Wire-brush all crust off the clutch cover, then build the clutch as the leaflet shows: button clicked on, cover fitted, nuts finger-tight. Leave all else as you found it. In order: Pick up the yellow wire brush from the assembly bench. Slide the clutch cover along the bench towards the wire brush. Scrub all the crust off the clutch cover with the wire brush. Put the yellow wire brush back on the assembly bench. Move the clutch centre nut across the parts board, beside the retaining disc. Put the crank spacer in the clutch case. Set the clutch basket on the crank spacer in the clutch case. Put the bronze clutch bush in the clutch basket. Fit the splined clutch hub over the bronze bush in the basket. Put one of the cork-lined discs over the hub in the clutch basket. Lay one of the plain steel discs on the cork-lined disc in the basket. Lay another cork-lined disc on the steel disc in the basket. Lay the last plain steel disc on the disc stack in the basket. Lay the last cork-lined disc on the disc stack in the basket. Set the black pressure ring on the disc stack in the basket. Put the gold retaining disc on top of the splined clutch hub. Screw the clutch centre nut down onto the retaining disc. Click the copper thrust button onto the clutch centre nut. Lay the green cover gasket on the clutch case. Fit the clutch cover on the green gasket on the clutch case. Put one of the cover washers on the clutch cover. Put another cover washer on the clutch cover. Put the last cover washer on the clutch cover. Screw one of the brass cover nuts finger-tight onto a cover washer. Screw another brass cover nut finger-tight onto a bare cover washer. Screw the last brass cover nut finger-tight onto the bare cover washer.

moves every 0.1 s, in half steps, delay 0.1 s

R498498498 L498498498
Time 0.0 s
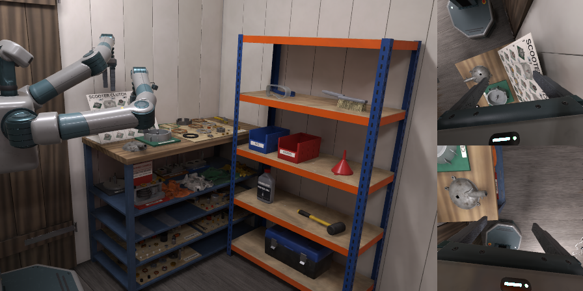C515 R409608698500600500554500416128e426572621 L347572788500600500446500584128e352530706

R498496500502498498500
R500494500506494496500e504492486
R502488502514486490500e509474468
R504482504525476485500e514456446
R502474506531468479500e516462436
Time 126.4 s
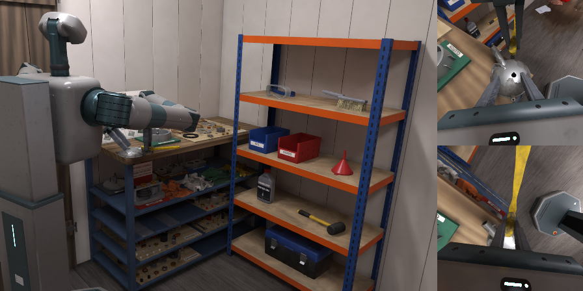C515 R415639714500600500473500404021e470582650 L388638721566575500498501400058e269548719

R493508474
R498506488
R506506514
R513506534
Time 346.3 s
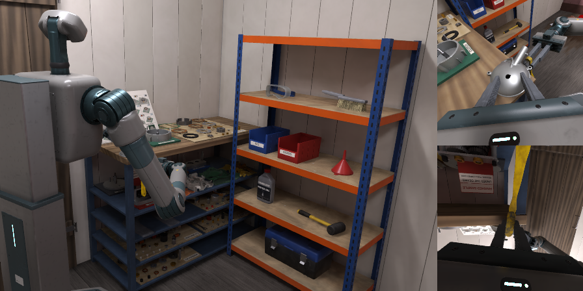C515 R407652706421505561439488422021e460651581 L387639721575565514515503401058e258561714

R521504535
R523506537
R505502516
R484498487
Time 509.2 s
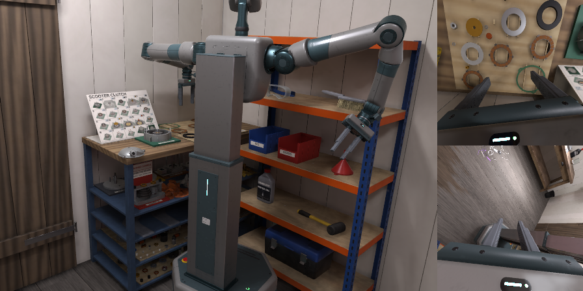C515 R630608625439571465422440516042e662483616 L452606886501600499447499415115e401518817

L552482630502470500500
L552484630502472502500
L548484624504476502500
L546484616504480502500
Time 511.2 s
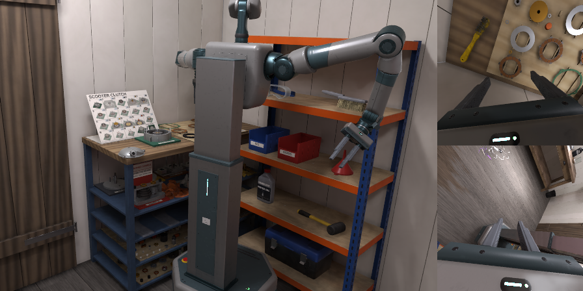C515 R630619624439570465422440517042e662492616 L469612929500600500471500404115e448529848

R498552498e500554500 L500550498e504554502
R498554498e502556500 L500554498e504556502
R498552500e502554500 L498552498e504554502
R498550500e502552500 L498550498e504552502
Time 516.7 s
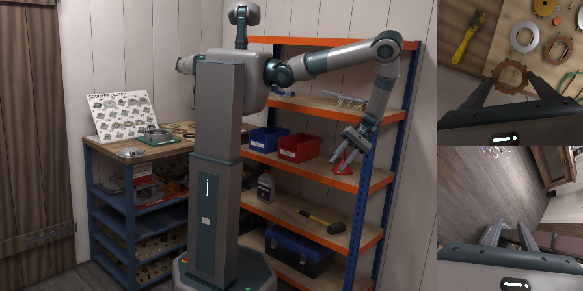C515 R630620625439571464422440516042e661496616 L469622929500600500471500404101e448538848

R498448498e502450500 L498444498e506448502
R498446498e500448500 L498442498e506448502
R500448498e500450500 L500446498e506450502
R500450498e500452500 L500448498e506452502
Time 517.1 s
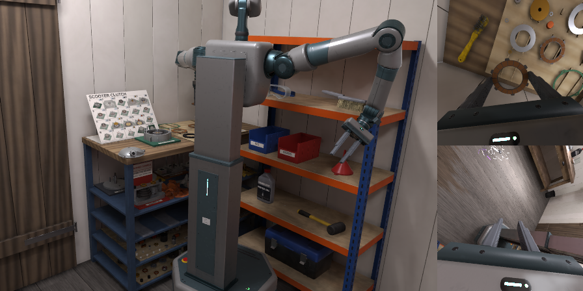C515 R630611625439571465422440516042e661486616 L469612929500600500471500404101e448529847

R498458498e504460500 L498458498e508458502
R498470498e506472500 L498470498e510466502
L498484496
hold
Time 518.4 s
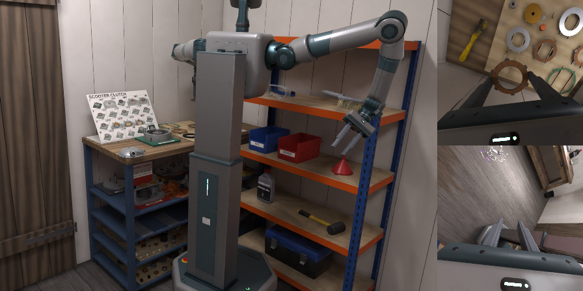C515 R630604625439570465422440516042e662478616 L467606923499600501471500404101e439518844

L448508370
L446510366
L448510366
L446510366
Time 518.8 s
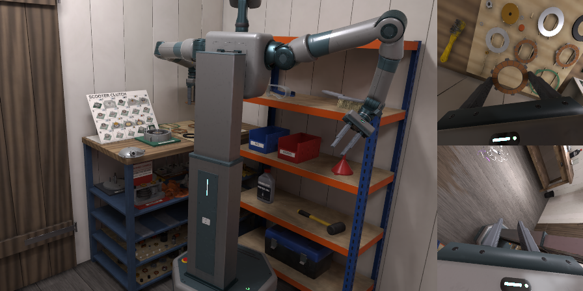C515 R630604624439571465422440516042e662478616 L458608901500600501471501404101e416516830

L446510366
L446510366
L446512366
L446512366e433486404
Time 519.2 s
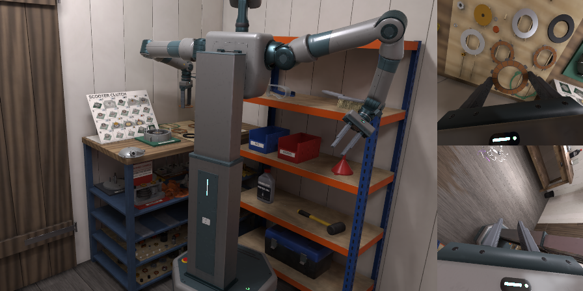C515 R630604625439571465422440516042e662478616 L449610877500600501471501404101e398514814

L446514366e435488404
L446518368e441488400
L446520368e447484398
L446522368e451482394
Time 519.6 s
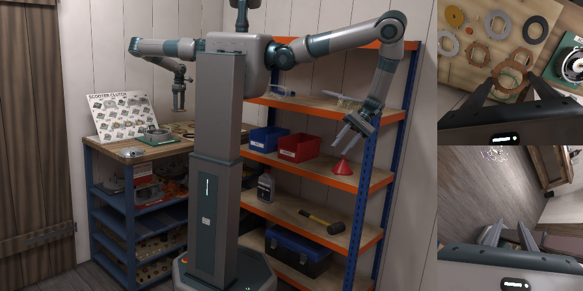C515 R630604624439571465422440516042e661478616 L439613853500600501471501404101e386511796

L446522368e457480393
L446522368e465476395
L448522368e471474395
L448522368e476470391
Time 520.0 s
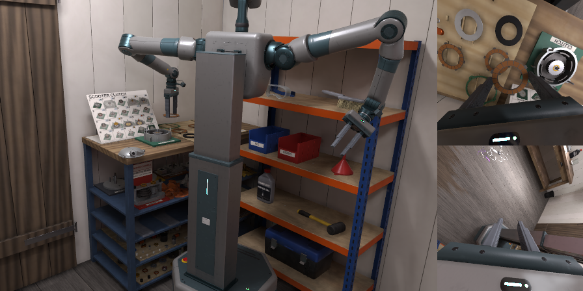C515 R630604624439571465422440516042e662478616 L430617829500600501471501404101e378508776

L448522370e482470391
L450520374e487470394
L454518382e493474400
L463514409e498480424
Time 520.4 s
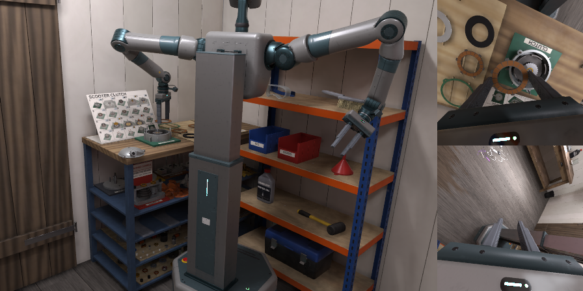C515 R630604624439571465422440516042e662478616 L420622806500600501471501404101e375503756

L474510437e502486450
L487506470e501494476
hold
hold
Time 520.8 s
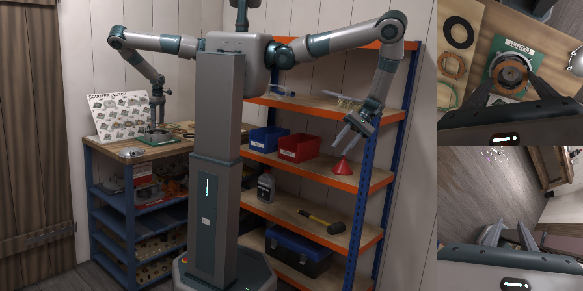C515 R630604624439571465422440516042e662478616 L415624792500600501471501404101e374500744

L500500500
hold
hold
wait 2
L500500502
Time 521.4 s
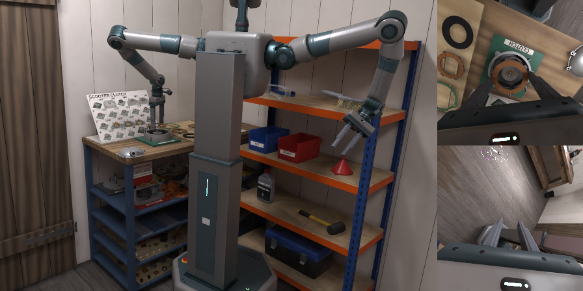C515 R630604624439571465422440516042e662478616 L415624792500600500471500404101e374500744

hold
hold
hold
L500506500
L502514500500502500500
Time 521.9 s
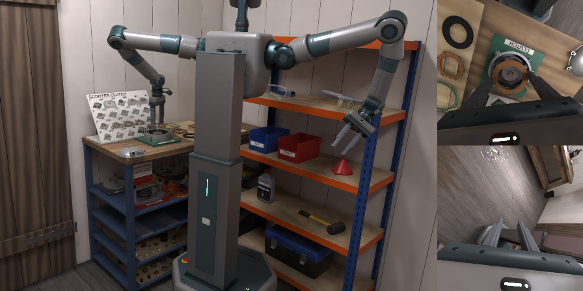C515 R630604624439571465422440516042e662478616 L415624792500600500471500404101e374500744

L502524502
L500532502498504500500
L500538502
L500536502
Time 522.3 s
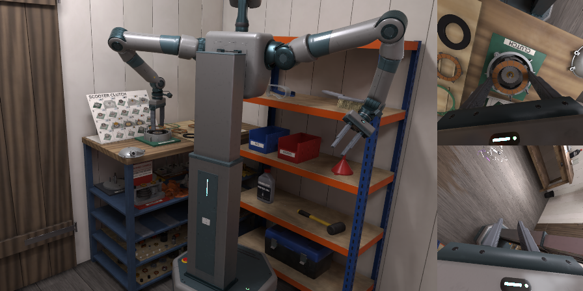C515 R630604624439571465422440516042e662478616 L415629792500600500470500405101e374502747

L500528500
L500520500
Le498514494
hold
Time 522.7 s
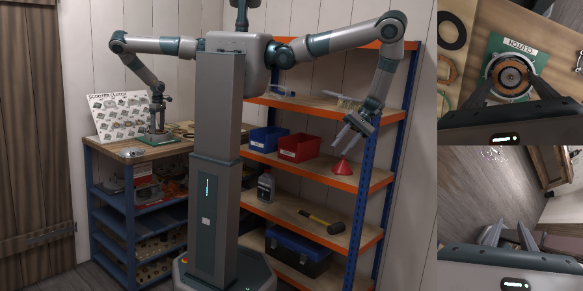C515 R630604624439571465422440516042e662478616 L415634792500600499470499405101e374506751

R500500500
hold
hold
L498500500500500500514
L498500500500500500504
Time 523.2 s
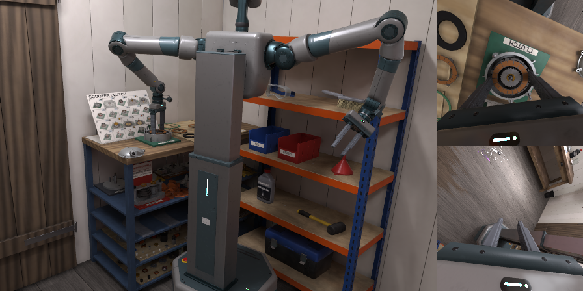C515 R630604624439571465422440516042e662478616 L416634792500600500470500405101e374507749

hold
hold
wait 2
L500496500
L500484500
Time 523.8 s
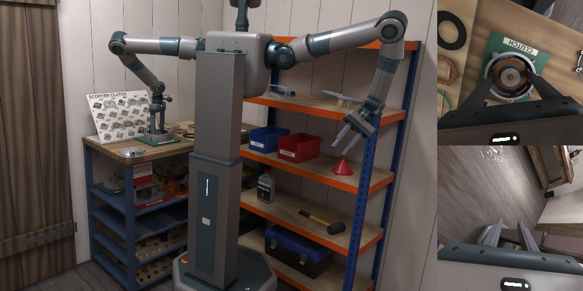C515 R630604624439571465422440516042e662478616 L415634792500600500470500405105e374507749

L500466500
L500446500
L500442498
L500452498
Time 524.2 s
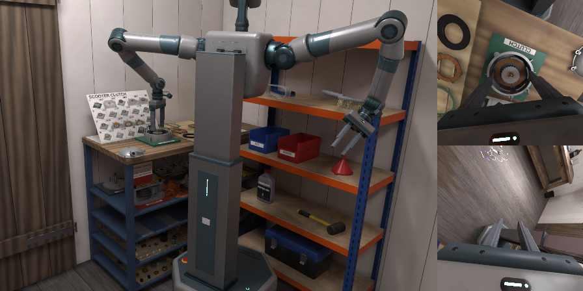C515 R630604624439571465422440516042e662478616 L415627792500600500470500405105e374503748

L504468506500500500510
L513484520
L528492547e501522542
L550496576500498500500
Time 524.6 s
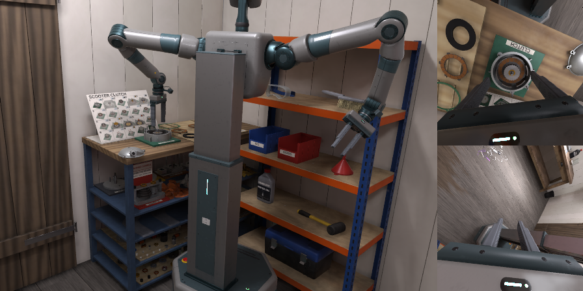C515 R630604624439571465422440516042e662478616 L417622794500600500470500405115e375498746

L565496600
L576494613e516540627
L580494617e524540631
L580494619e532540629
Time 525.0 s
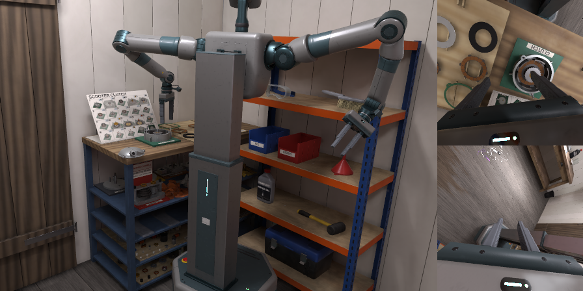C515 R630604624439571465422440516042e662478616 L428621812500600499470499404115e376505764

L580498617e542534631
L578504617e552530632
L578510617e560524628
L580516617e568524624
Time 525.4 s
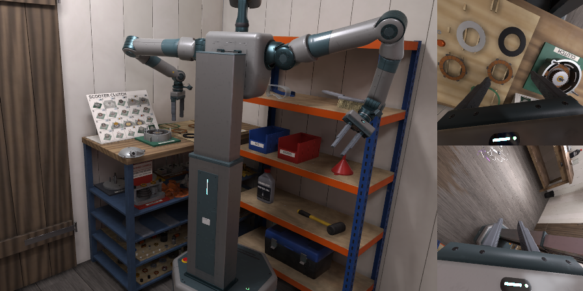C515 R630604624439571465422440516042e662478616 L443621834500600499471499404115e383511788

L580516617
L578516617
L578516617
L578516615502498500500
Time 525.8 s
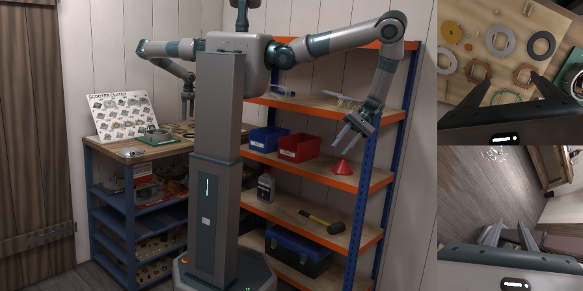C515 R630604625439570465422440516042e662478616 L457625856500600499470499404115e396515810

L578516615e595514593
L578516615e603512589
L578518617
L576520615
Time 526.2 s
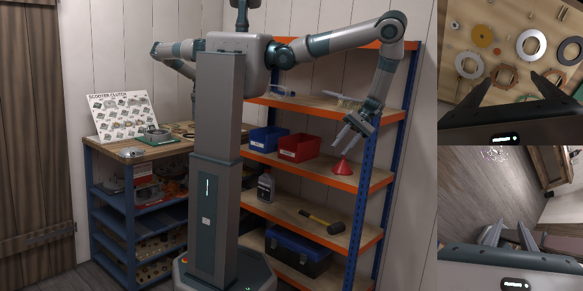C515 R630604625439571465422440516042e662478616 L472628877500600499471499404115e413518828

L574524610
L573528606
L561528590
L544522565
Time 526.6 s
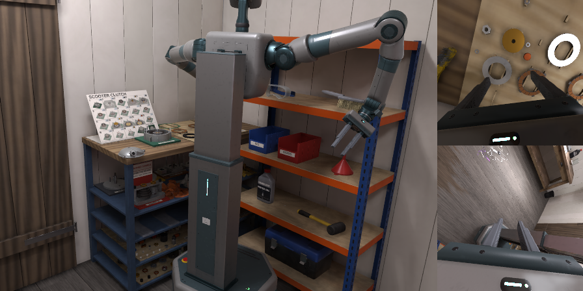C515 R630604625439571465422440516042e662478616 L486633898500600498471498404115e434523841

L523514539
hold
hold
L498498498
